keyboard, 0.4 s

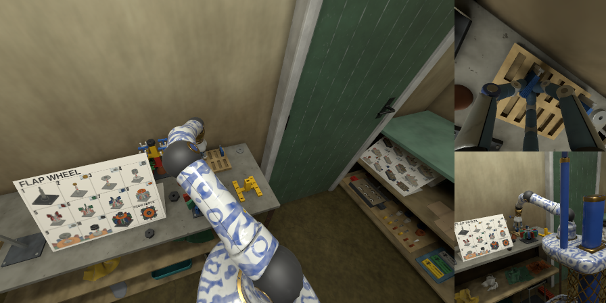R -154 696 650, -8 97 22, 93 0 36, 8, tips 0 -15 145, 8 7 143, -8 7 143. Base. Camera 748, 0 72 70, 100 0 0

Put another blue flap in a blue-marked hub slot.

> d1 r20 q1 x8 thumb 0 -1 1 index 6 0 6 middle -5 1 5
